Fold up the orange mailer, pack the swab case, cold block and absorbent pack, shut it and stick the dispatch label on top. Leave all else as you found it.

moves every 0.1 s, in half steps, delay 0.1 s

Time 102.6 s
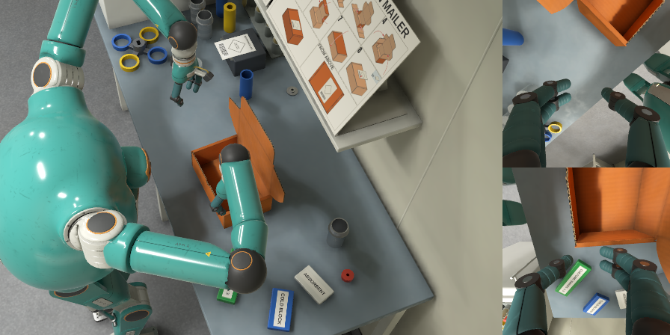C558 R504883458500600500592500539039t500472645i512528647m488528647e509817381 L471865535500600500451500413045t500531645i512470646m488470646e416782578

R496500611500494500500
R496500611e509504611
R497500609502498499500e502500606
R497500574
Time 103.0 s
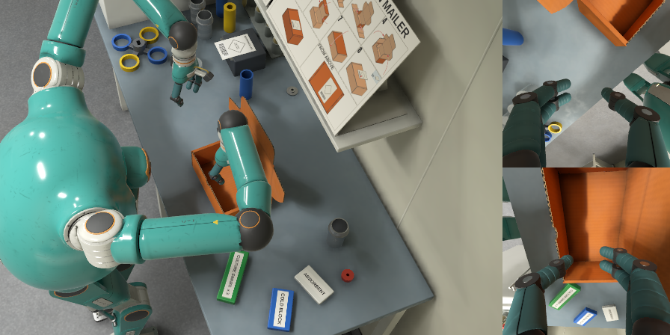C558 R503883485499600499591501542039t500472645i512528647m488528647e513818412 L471865535500600500451500413045t500531645i512470646m488470646e416782578

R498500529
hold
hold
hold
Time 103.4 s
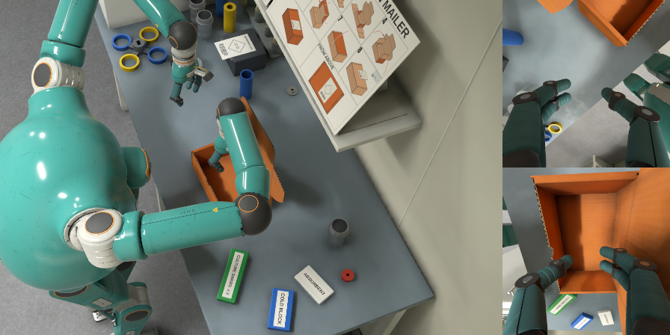C558 R503883488500600500591500542039t500472645i512528647m488528647e513819415 L471865535500600500451500413045t500531645i512470646m488470646e416783579

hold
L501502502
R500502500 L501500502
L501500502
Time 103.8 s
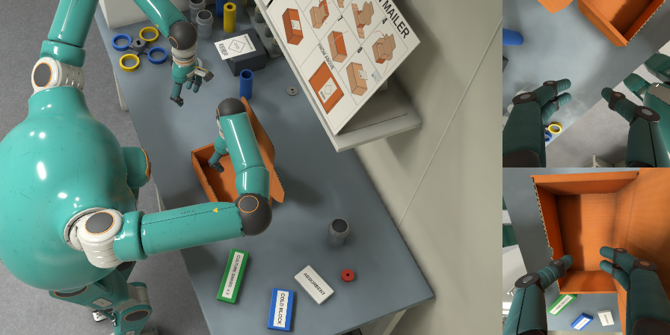C558 R503883488500600500591500543039t500472645i512528647m488528647e513819415 L472865535500600500451500413045t500531645i512470646m488470646e416783579

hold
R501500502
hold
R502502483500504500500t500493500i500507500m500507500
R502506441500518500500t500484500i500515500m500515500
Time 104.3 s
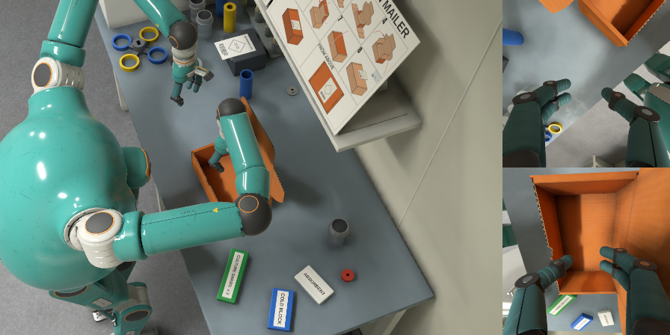C558 R503883488500600500591500542039t500471645i512528647m488528647e513819414 L472865535500600500451500413045t500531645i512470646m488470646e416783579

R503508403500530500500t500483500i500517500m500517500
R504510389500534500500t500488500
R504512389500534500500
R503516391500534500500e477494390
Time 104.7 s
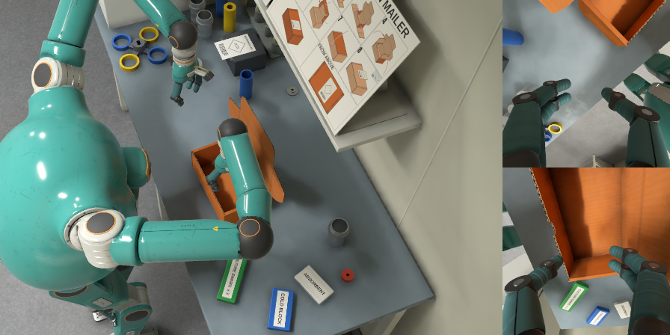C558 R504885468500600500597500522073t500454645i512544647m488544647e512819392 L472865535500600500451500413045t500531645i512470646m488470646e416783579

R502518392500534500500e468494394 Le500494496
R502524392498534501500m500501500e462498395
R505530393499532503500e455502399
R504534396499532503500e448502403
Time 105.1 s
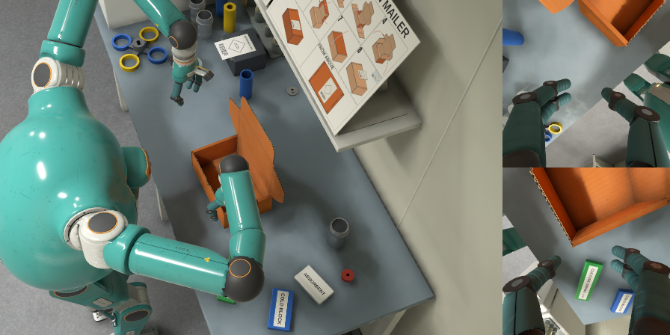C558 R505889448501600500600499500075t500453645i512545647m488545647e506818374 L472865535500600500451500413045t500531645i512470646m488470646e416782578

R505532397500530500500e440498410
R504530396500526500500
R503528410500520500500
R502514452
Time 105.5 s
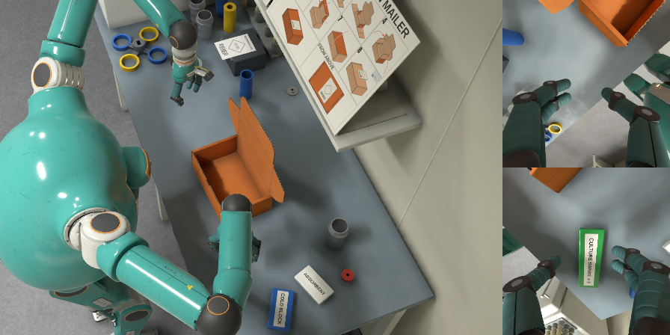C558 R506896422500600500597500476075t500453645i512545647m488546647e490817351 L472865535500600500451500413045t500531645i512470646m488470646e416782578

R500504488
hold
hold
hold
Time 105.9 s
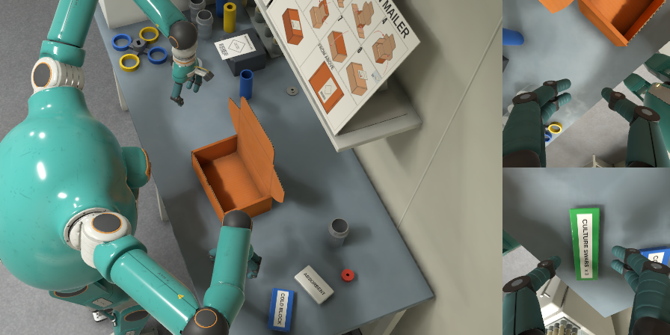C558 R506898419500600500597500474075t500453645i512545647m488546647e489817350 L472865535500600500451500413045t500531645i512470646m488470646e416782578

hold
L499500498
L499498498
hold
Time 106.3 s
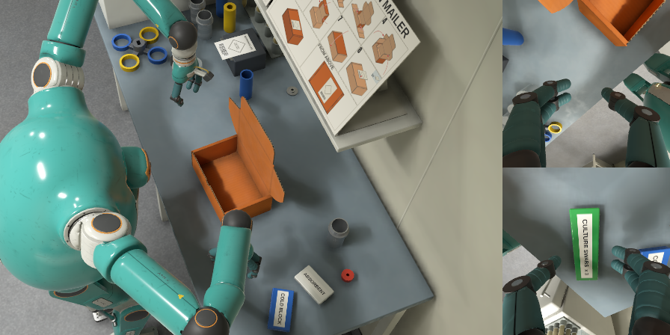C558 R506898419500600500597500474075t500453645i512545647m488546647e489817350 L471865535500600500451500413045t500531645i512470646m488470646e416782578

hold
hold
R497522499500502500500t500505500i500495500m500495500
R495542499
R496544498500502500500t500505500i500495500m500495500
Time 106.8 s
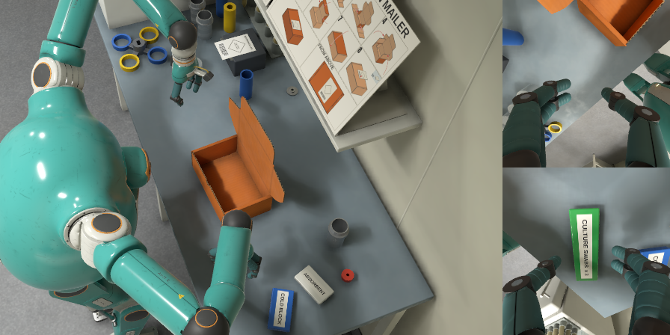C558 R506901419500600500596500474071t500456645i512543647m488544647e490819350 L471864535500600500451500413045t500531645i512470646m488470646e416782578

R499536498500502500500i500498500m500498500
R497532499t500511499i500491499m500491499
R498526501t500504500i500497500m500497500
R500516500t500499500i500501500m500499500
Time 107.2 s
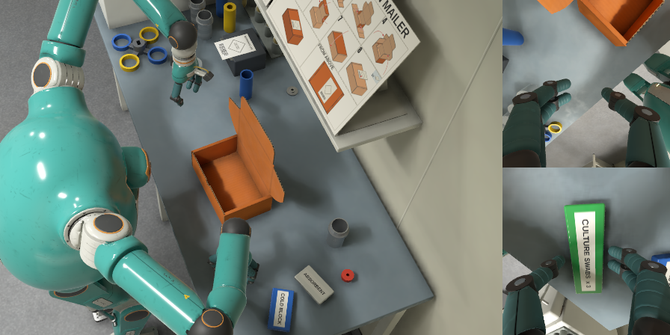C558 R505908418500600500596500473056t500463645i512537646m488537646e492823351 L471864535500600500451500413045t500531645i512470646m488470646e416782578

Ri500503500m500503500
hold
Ri500503500 L502502499
Rt500504500i500497500m500496500
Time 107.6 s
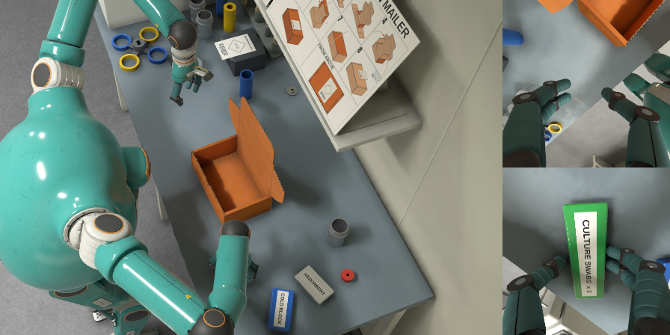C558 R505910419500600500596500473060t500460645i512537646m488538646e492823351 L471864535500600500451500413045t500531645i512470646m488470646e416782578

Rt500512500i500489500m500488500
Rt500512500
Rt500506499i500495500m500495500
Rt500513496i500490498m500490498
